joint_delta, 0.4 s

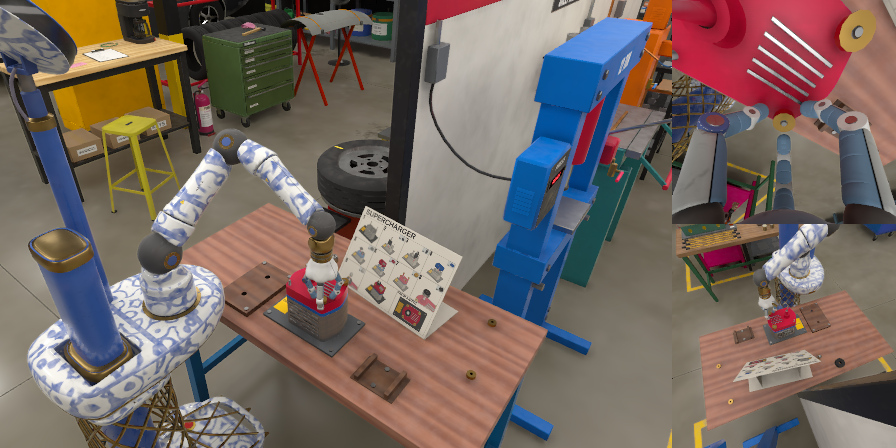R joints 1 46 -67 111 50 59 -4, 332 -328 178, 0 0 -100, 5 -100 0, 43, tips 0 -29 147, 28 14 147, -25 14 147. Torso joints 588. Base. Camera -464 -991 1124, 66 51 -55, 61 -79 0

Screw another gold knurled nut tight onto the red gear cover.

R500501500500500500501474t500514500i487495500m512494500 B500500500
